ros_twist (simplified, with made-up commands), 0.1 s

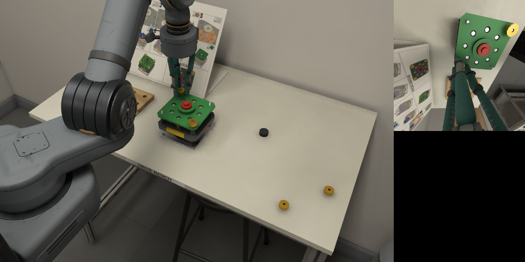R 604 21 111, 0 0 -100, -63 -78 0, 24. Base. Camera -147 -461 781, 63 36 -69, 49 -87 0

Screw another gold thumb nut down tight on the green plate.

twist: {linear: {x: 0.000, y: 0.000, z: 0.000}, angular: {x: 0.02, y: 0.02, z: -2.18}}
gripper: {position: 0.018}
cmd_vel: {linear: {x: 0.000, y: 0.000}, angular: {z: 0.00}}
